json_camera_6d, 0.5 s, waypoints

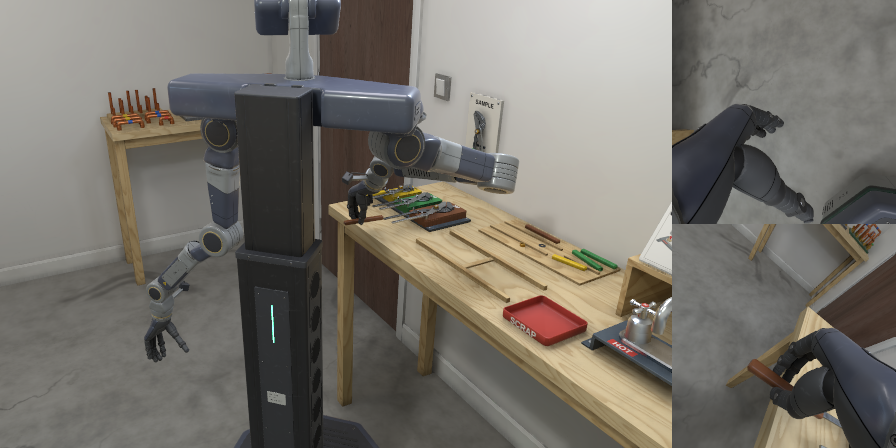R 67 -16 1754, 0 91 41, -46 -36 81, 12, tips 15 34 124, 23 61 125, 6 60 125, -10 43 56, -22 42 50. L -506 398 1832, 42 89 16, 79 -28 -55, 96, tips 15 12 123, 21 -106 124, 4 -106 125, -13 -107 122, -28 -104 102. Base. Camera 1612, 0 -91 -41
{"right": {"position": [0.067, -0.016, 1.754], "rotation": [-0.890, 0.186, -0.416, -0.456, -0.364, 0.812], "gripper": 0.012, "thumb": [0.015, 0.034, 0.124], "index": [0.023, 0.061, 0.125], "middle": [0.006, 0.060, 0.125], "ring": [-0.010, 0.043, 0.056], "little": [-0.022, 0.042, 0.050]}, "left": {"position": [-0.506, 0.398, 1.832], "rotation": [0.451, -0.357, 0.818, 0.786, -0.275, -0.553], "gripper": 0.096, "thumb": [0.015, 0.012, 0.123], "index": [0.021, -0.106, 0.124], "middle": [0.004, -0.106, 0.125], "ring": [-0.013, -0.107, 0.122], "little": [-0.028, -0.104, 0.102]}, "base": [0.000, 0.000, 0.000]}

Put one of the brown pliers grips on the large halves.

{"right": {"position": [0.068, -0.008, 1.760], "rotation": [-0.869, 0.210, -0.449, -0.495, -0.358, 0.791], "gripper": 0.000, "thumb": [0.016, 0.045, 0.121], "index": [0.023, 0.056, 0.123], "middle": [0.006, 0.054, 0.123], "ring": [-0.010, 0.043, 0.056], "little": [-0.021, 0.041, 0.051]}, "left": {"position": [-0.506, 0.398, 1.832], "rotation": [0.451, -0.356, 0.818, 0.786, -0.275, -0.553], "gripper": 0.096, "thumb": [0.015, 0.012, 0.123], "index": [0.021, -0.106, 0.124], "middle": [0.004, -0.106, 0.125], "ring": [-0.013, -0.107, 0.122], "little": [-0.028, -0.104, 0.102]}, "base": [0.000, 0.000, 0.000]}
